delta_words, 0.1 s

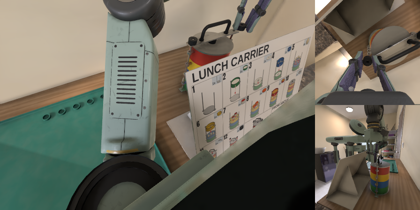R 257 188 431, 0 100 0, -99 0 11, 25. Base. Head -33 55. Camera 437, 0 82 58, 100 0 0

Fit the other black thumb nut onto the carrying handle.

R left 5 away 14 tipaway 0 close 6 B500500500
